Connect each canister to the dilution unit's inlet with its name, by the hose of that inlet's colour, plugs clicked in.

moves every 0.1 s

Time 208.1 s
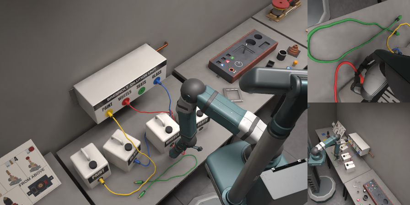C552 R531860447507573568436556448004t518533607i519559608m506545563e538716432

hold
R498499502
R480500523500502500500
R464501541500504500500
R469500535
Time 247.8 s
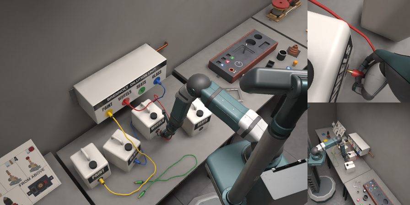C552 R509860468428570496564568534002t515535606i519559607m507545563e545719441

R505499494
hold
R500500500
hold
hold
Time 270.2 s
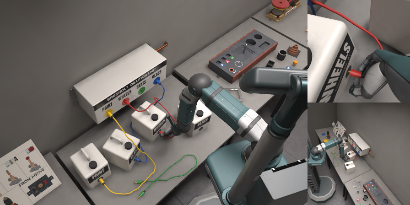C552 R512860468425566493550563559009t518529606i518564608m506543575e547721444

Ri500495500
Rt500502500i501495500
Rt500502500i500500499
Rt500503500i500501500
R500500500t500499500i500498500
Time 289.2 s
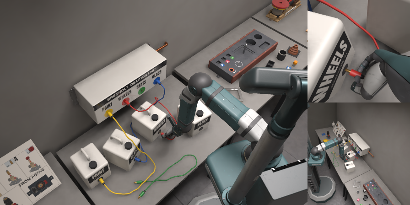C552 R514860466427568490551563559003t517534607i519559609m507545562e547720444

R499499501
R498499503500499500500
R496499504
R497500503500500500500
Rt502513493i503486492
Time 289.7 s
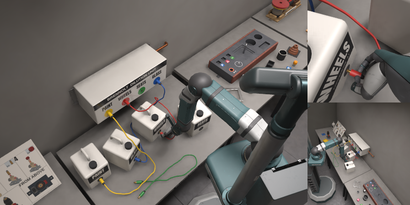C552 R513860467427568490551563559003t517534607i518559609m507545562e547720444

R499499501t502515492i503484490
Rt503517490i504482488
Rt503520489i505480487
Rt503522487i505478485
R498499502t503524485i505477483
R497499503
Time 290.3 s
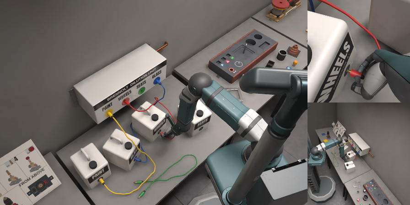C552 R513860467427568490551563559003t517534607i518559609m507545562e547720444

R496499504
R495499505t504523485
hold
hold
hold
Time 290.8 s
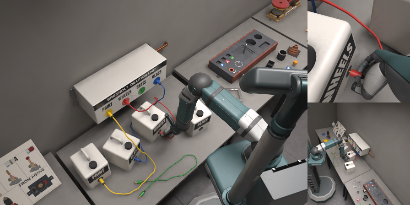C552 R512860468427568490551563559003t517534607i518559609m507545562e547720444

hold
R498502502
R499504501
R500503500
R501503500
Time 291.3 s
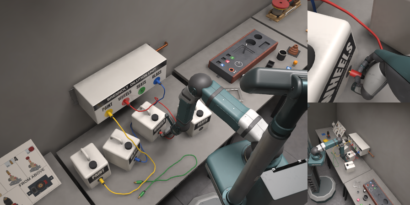C552 R512860468427568490550563559003t517534607i519558609m507545562e547721444

R502503498
R504503497
R506503495
R507502494
R507502495
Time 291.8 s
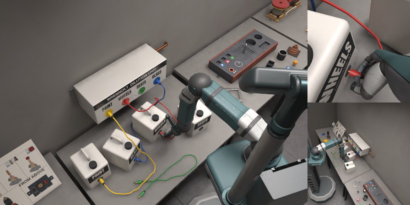C552 R513860467427568490550563560003t518533607i519558609m507545562e547720444

hold
hold
hold
R506502495
R510502491
R515502487
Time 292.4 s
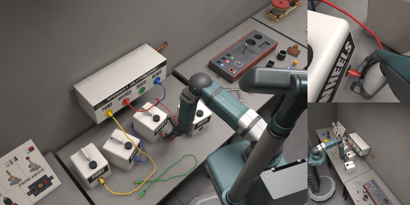C552 R515860466427568490550563560003t518533607i519558609m507545562e547720444

R519502485499501500500
R521502483
R522502481499501500500
R523502480
R524502480499501500500
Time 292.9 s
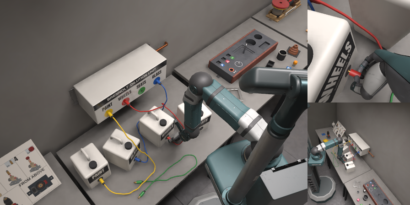C552 R524860458427568491551563559003t518533607i519558609m507545562e548720444

R523502481
R522502482499501499500
R518502484
R515502487499501500500
R509502492
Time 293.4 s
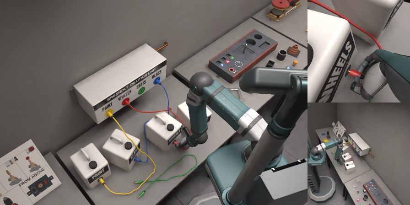C552 R533860451427568492552563558003t518533607i519558609m507545562e548721445

hold
hold
R502499499
R502496500
R503496499500501500500
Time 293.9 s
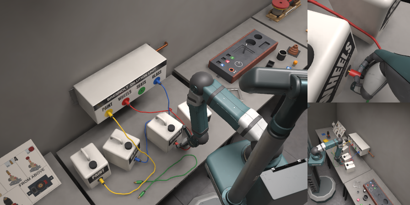C552 R534860450427568492552563558003t518533607i518558609m507545562e549720445

R503498498
hold
hold
hold
hold
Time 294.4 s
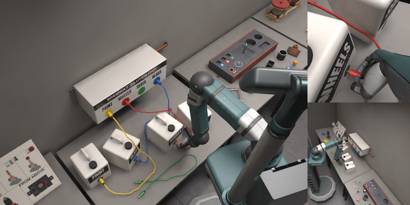C552 R535859449427568492553563557003t518533607i518558609m507545562e549720445

hold
hold
hold
hold
hold
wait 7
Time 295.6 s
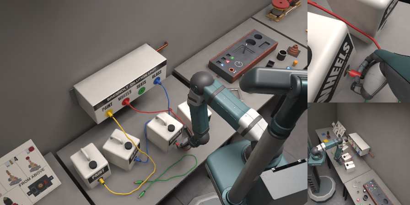C552 R535859449427568492553563557003t518533607i518558609m507545562e549720445

hold
hold
hold
hold
hold
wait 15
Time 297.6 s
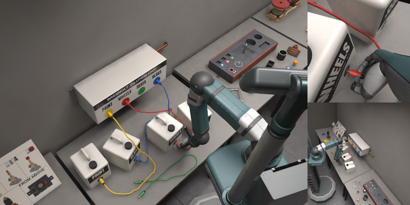C552 R535859449427568492553563557003t518534607i518558609m507545562e549720445

hold
hold
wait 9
R501499500
hold
hold
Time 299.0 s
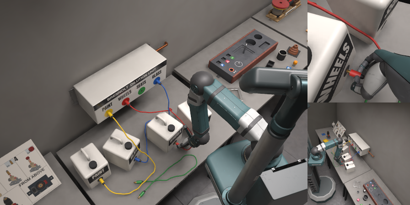C552 R535859450427568492553563557003t518534607i518558609m507545562e549720446

R495500504
R465501531500499500500
R436501557500498500500
R439499554501498501500
R464499531
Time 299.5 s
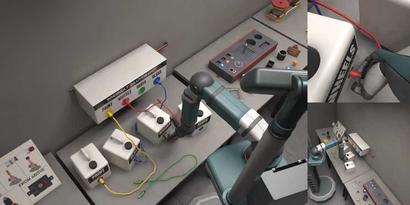C552 R516860466427568491551563558003t517533607i519558609m507545562e548719444

R490499510
R498499503i505478484
hold
Rt504524484i506477482
hold
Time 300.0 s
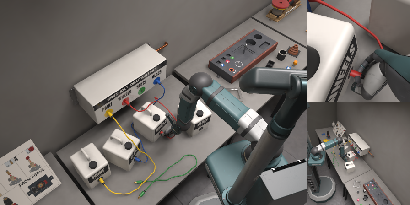C552 R513860469427568491551563559003t517534607i518558609m507545562e547720444

R501499501
R502499500
hold
R502500499
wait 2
Rt503522486i505479485m500500501
Rt502511494i502491492m500499505
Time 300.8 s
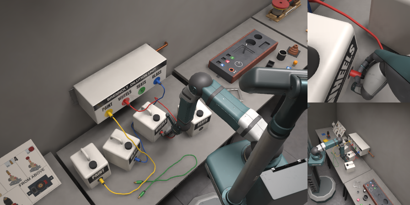C552 R513860469427568491551563559003t517533607i518558609m507545562e547720444

Rt501497499i500506498m500501508
Rt500492500i499511498m500499509
Rt500490501i499512499m500498505
Rt499492501i499508500m499499505
Rt500497500i500502501m499500504
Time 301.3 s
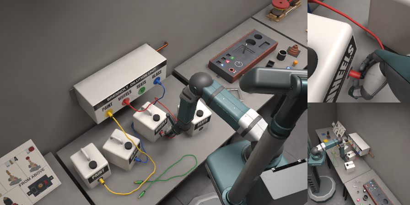C552 R514859468427568491551563559018t517524607i517570607m506543573e547720444

Rt500500499
Ri500499500
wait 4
Rm501501499
R502497500
R505493501500501500500
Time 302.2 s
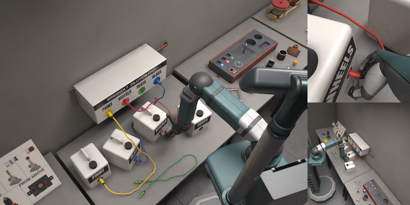C552 R514859469427568491551563559018t517524606i517570607m507544575e548719444

R511485501500502500500
R518475501500503500500
R518476502500503500500
R509489501500502500500
R502498500m499499500
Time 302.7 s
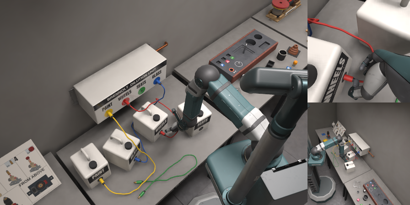C552 R520850469427568494554563556018t517524606i517570607m507544575e552710445

hold
hold
hold
hold
hold
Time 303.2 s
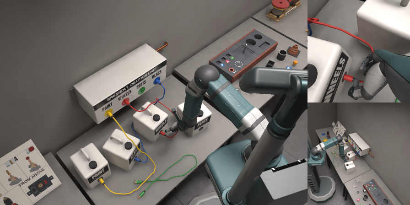C552 R520850469427568494554563556017t517524606i517570607m506543575e552710445

R501499501
hold
hold
hold
R501487493501497500500
R501475486503494500500
